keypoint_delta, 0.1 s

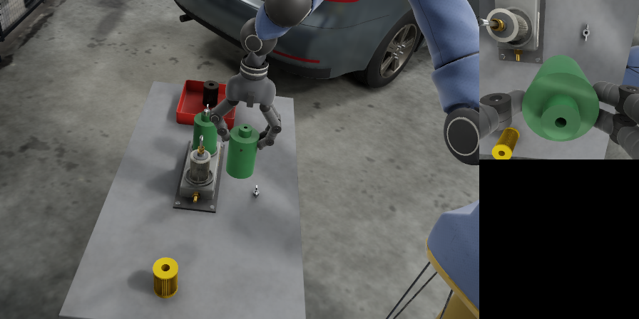R 79 662 853, -1 100 -1, 100 1 -4, 63, tips 0 -43 171, 15 43 172, -15 42 172. Base. Camera 928, 7 65 76, 99 -10 0

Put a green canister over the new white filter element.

R470465523516499500486499501t500514496i500488498m500489498 B500500500
